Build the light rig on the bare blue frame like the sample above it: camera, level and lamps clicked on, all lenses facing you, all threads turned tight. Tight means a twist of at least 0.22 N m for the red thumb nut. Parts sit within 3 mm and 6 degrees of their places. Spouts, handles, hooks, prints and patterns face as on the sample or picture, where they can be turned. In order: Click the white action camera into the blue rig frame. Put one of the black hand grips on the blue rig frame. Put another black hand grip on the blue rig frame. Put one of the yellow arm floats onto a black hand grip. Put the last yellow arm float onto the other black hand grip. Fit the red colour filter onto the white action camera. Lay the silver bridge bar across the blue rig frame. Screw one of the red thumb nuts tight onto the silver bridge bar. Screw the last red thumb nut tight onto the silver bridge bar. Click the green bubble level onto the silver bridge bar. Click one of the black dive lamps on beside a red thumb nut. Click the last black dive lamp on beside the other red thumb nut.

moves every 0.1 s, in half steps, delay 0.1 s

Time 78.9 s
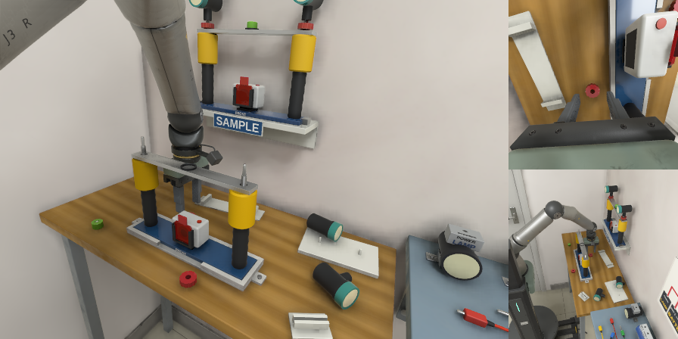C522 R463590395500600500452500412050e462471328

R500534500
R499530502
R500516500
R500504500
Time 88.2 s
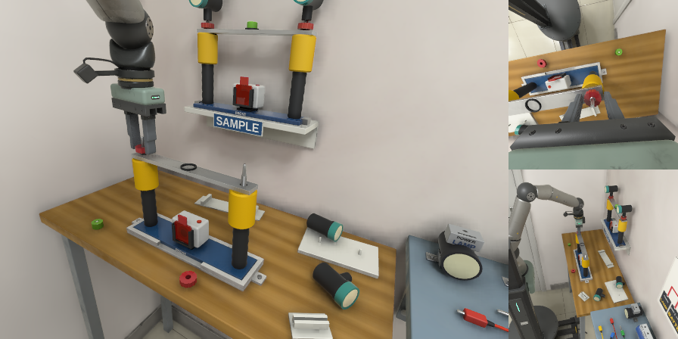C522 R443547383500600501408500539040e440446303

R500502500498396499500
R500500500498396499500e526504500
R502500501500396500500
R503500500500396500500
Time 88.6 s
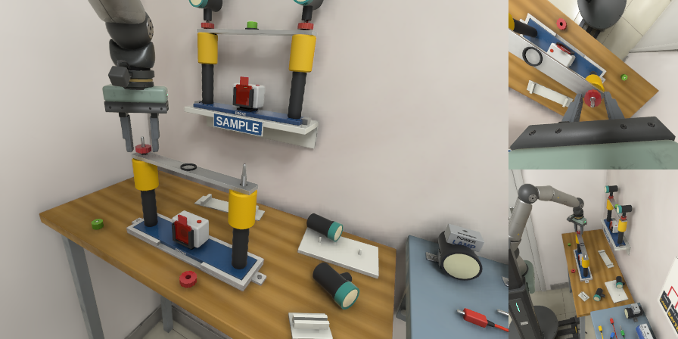C522 R443547383500600500408500460040e445447303

R500500500500396500500
R500500500500396500500
R500500500500396500500
R498500499500396500500e527504498
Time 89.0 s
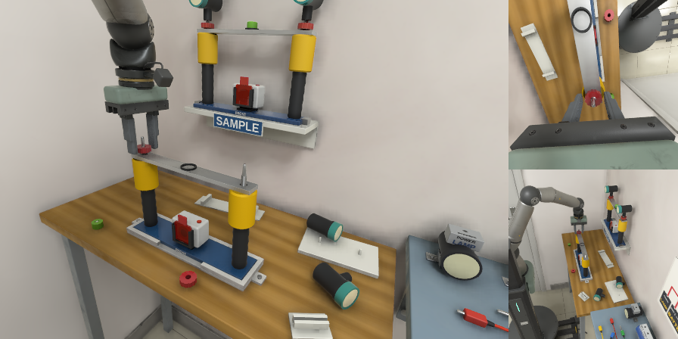C522 R443547383500600500465500406040e449447303

R500500500500396500500
R502502501500398500500
R499500502500404500500
R500500500500440500500
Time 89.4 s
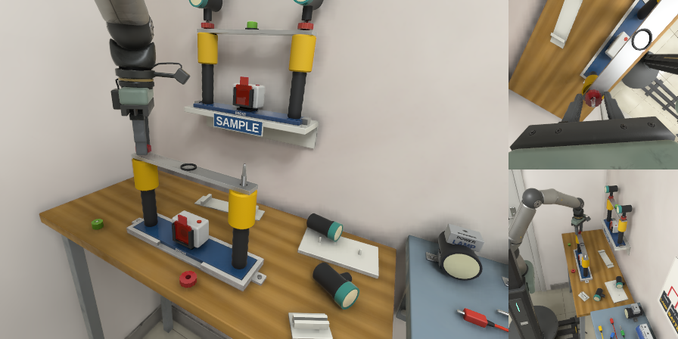C522 R443547383500600500543500410040e455449303

hold
hold
R500500500500500500460
hold
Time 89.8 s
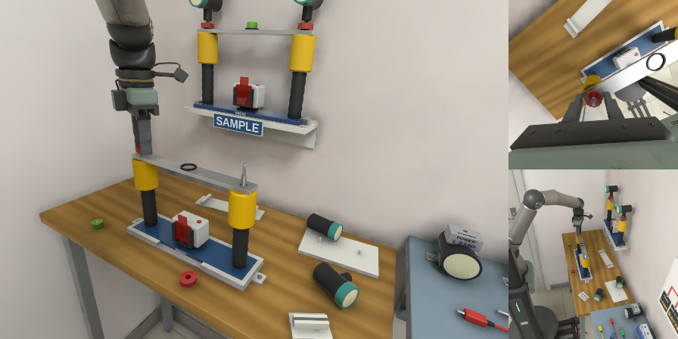C522 R443547383500600500558500418040e456449303

hold
hold
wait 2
R498500499502546501500
R498500499502590501500
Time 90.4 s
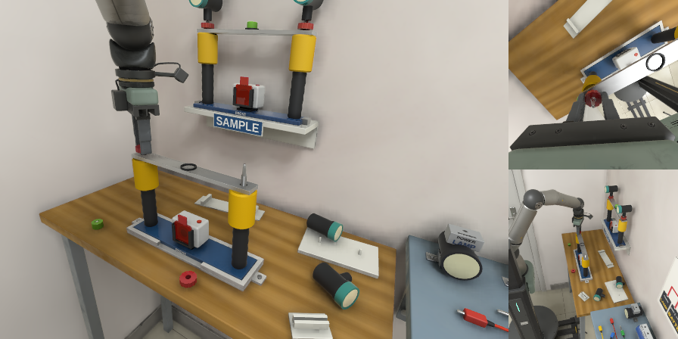C522 R443547383500600500554500416030e454448302

R499500502500602500500e480496500
R499500502500604500500
R499500502502606501500
R499500502500604500500
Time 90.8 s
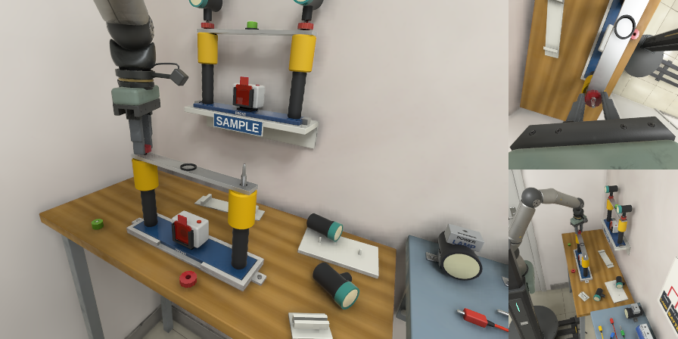C522 R443547383500600500477500403030e449447303

R499500502500604500500
R499500502502604501500
R499500502500604500500
R499500502500604500500e486498502
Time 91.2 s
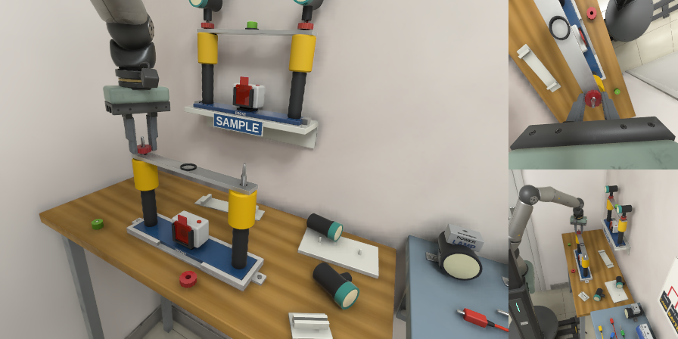C522 R443547383500600500414500449030e444447303

R499500502500604500500
R499500502500604500500
R499500502500604500500
R499500502500604500500
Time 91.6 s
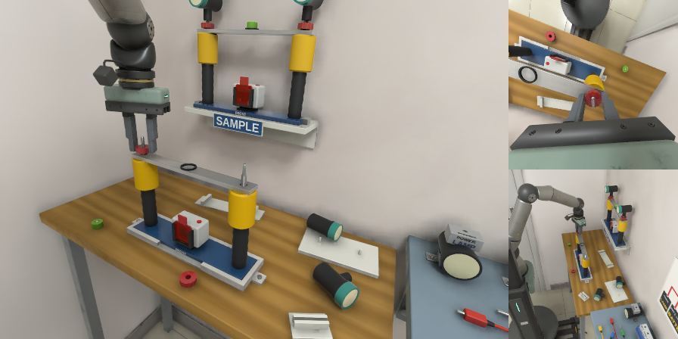C522 R443547383500600500404500526030e440446303

R499500502500604500500
R499500502500604500500e487498500
R500500500500604500500
R500500500500604500500
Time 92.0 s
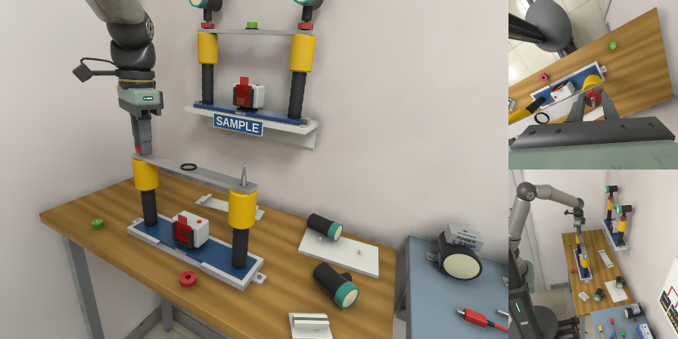C522 R443547383500600500452500588030e436446304

R500500500500604500500
R500500500500604500500
R500500500500604500500
R500500500500604500500e487500500
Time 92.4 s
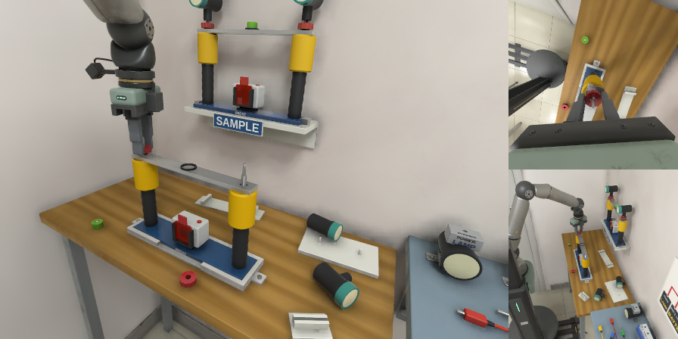C522 R443547383500600500530500595030e432446304

R500500500500604500500
R500500500500604500500
R500500500500604500500
R500500500500598500500
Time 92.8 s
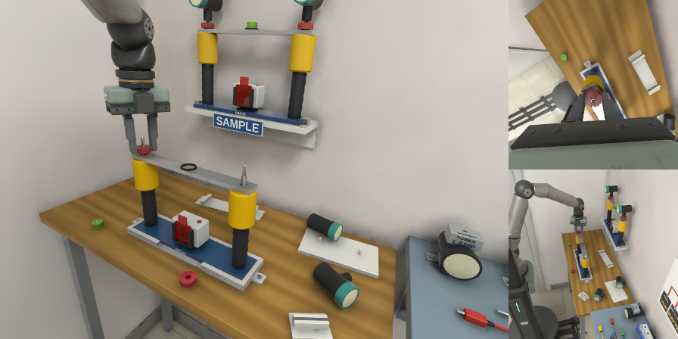C522 R443547383500600500590500545030e428446305

R500500500500560500500
hold
R500500500500502500500
hold
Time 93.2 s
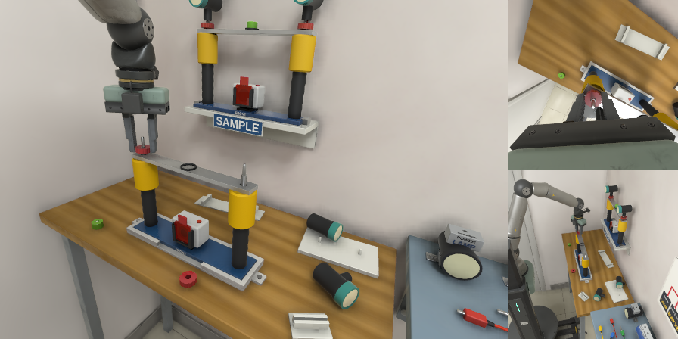C522 R443547383500600500600500509030e426446305

R500500500500500500510
hold
hold
hold
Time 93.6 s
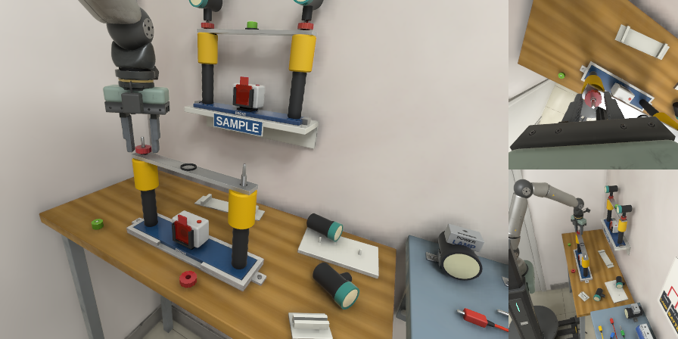C522 R443547383500600500600500509040e426446305

R500500500500492500500
R500500500500456500500
R500500500500416500500e522498495
R500500500500398500500
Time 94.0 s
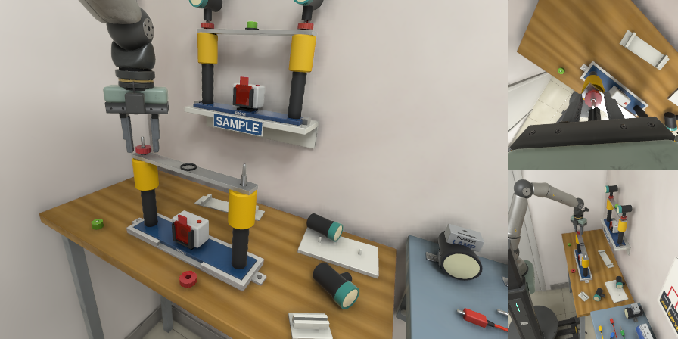C522 R443547383500600500591500542040e429446304

R500498500500396500500
R499500502500396500500
R500500500500396500500
R500500500500396500500
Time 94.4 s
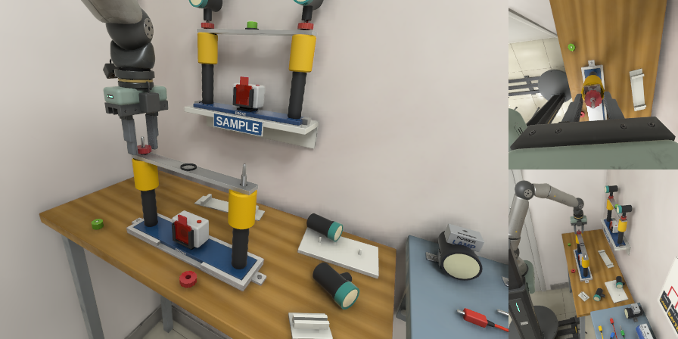C522 R443547383500600500533500595040e432446304

R500500500500396500500
R500500500500396500500e524498499
R501500498500396500500
R501500498500396500500
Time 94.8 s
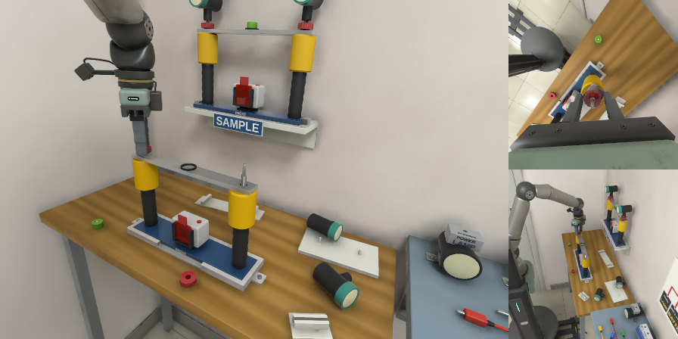C522 R443547383500600501454500589040e437446303

R498500499500396500500
R500500500500396500500
R500500500498396499500
R500500500498396499500
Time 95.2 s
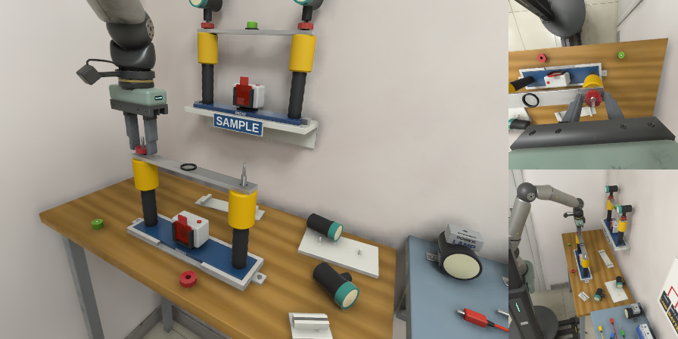C522 R443547383500600500404500529040e440446303

R500500500500398500500e524504499
R500500500500396500500
R500500500500396500500
R499500502500396500500
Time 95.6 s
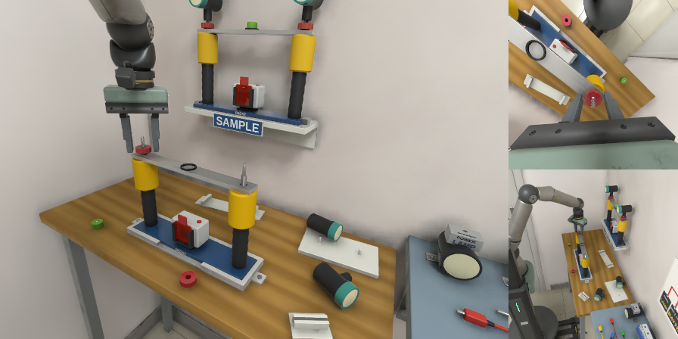C522 R443547383500600500413500451040e445447303

R500500500500396500500
R500500500500396500500e526504500
R500500500500396500500
R502500501500396500500
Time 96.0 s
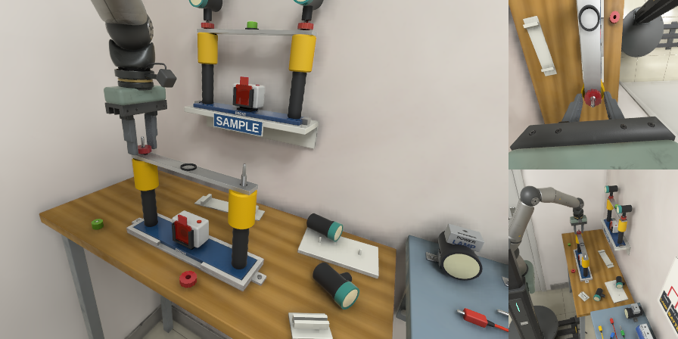C522 R443547383500600500475500403040e450447303

R500500500500396500500
R500500500500396500500
R500500500500404500500e528508499
R500500500500442500500
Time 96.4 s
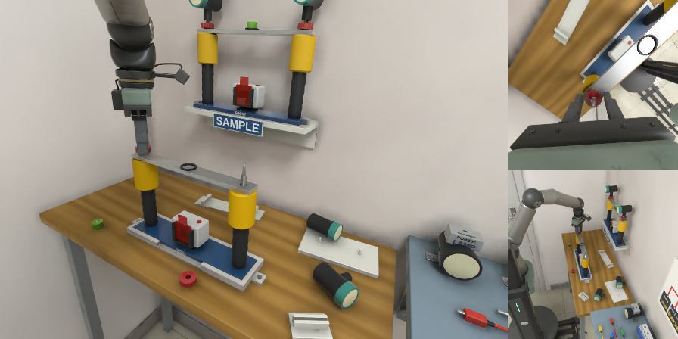C522 R443547383500600500550500414040e455449303

R500500500500480500500
hold
R500500500500500500460
hold
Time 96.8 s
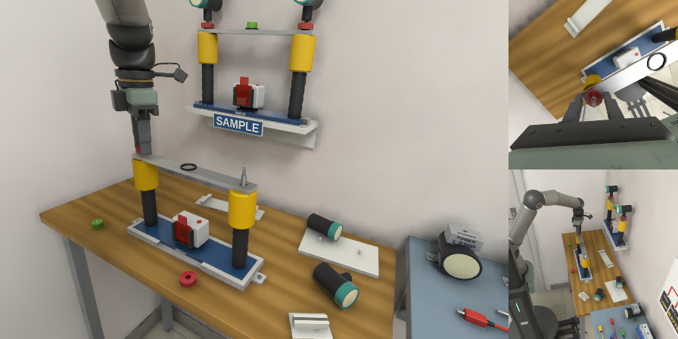C522 R443547383500600500558500419040e456449303

hold
hold
hold
hold
hold
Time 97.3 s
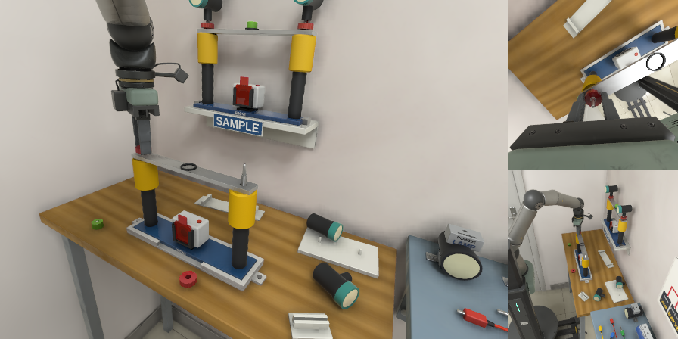C522 R443547383500600500558500418030e456449303

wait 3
R500500500500546500500
R500502500500590500500
R500502500500602500500
R500502500500604500500
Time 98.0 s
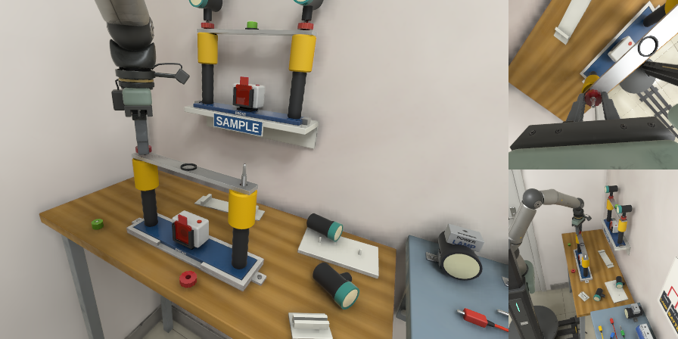C522 R443547383500600500517500402030e452448303

R500502500500604500500e480494500
R500502500500604500500
R500502500500604500500
R500502500500604500500
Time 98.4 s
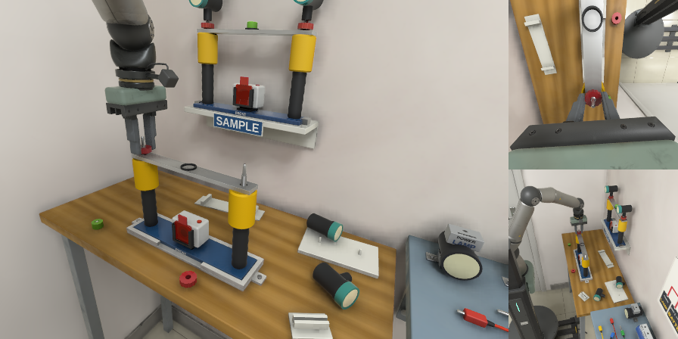C522 R443547383500600500441500419030e447447303

R500502500500604500500
R500502500500604500500e484498500
R500502500500604500500
R500502500500604500500
